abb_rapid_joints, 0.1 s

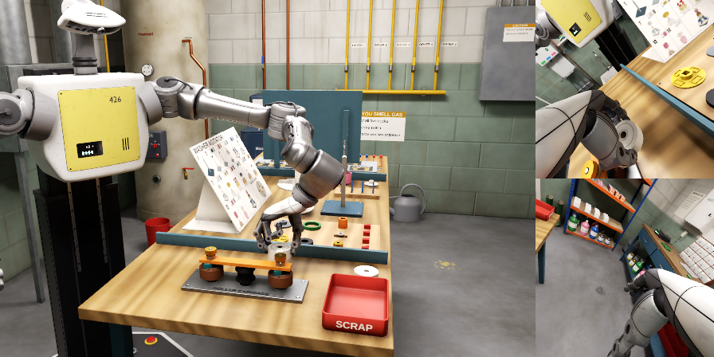R joints 15 91 -20 134 57 -62 58, 533 -414 980, 0 0 -100, 100 0 0, 104, tips 9 -10 133, 25 112 135, 7 113 135, -11 113 131. L joints 69 45 -67 79 117 -97 -106, 610 204 855, 0 0 -100, 89 46 0, 47, tips 13 -19 134, 26 -81 135, 7 -83 135, -11 -47 60. Torso joints 688. Base. Camera 1366 -557 1324, -70 67 -26, 69 72 -1
T_ROB_R: MoveAbsJ [15.1,91.4,-20.2,134.2,56.6,-61.5,57.6], vmax, fine, tool0;
T_ROB_R: g_MoveTo 103.7;
T_ROB_R: Set_thumb [8.8,-10.0,133.1];
T_ROB_R: Set_index [24.9,112.2,134.9];
T_ROB_R: Set_middle [6.5,112.7,135.3];
T_ROB_R: Set_ring [-11.4,113.1,131.3];
T_ROB_L: MoveAbsJ [68.9,45.3,-66.7,79.0,116.7,-96.6,-105.8], vmax, fine, tool0;
T_ROB_L: g_MoveTo 47.3;
T_ROB_L: Set_thumb [13.3,-18.5,133.8];
T_ROB_L: Set_index [25.8,-81.3,135.3];
T_ROB_L: Set_middle [7.1,-82.8,134.9];
T_ROB_L: Set_ring [-11.1,-46.8,60.2];
Set_torso [687.9];
Set_base [0.0,0.0,0.0];

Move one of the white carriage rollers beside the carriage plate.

T_ROB_R: MoveAbsJ [14.9,91.2,-20.3,134.1,56.3,-61.5,57.6], vmax, fine, tool0;
T_ROB_L: MoveAbsJ [67.5,43.7,-68.8,78.0,113.8,-98.2,-113.2], vmax, fine, tool0;
T_ROB_L: g_MoveTo 32.7;
T_ROB_L: Set_thumb [12.4,-39.6,129.8];
T_ROB_L: Set_index [24.2,-72.4,134.0];
T_ROB_L: Set_middle [7.3,-71.8,132.0];
T_ROB_L: Set_ring [-11.1,-46.9,60.2];
Set_torso [689.8];
Set_base [0.2,0.0,0.0];
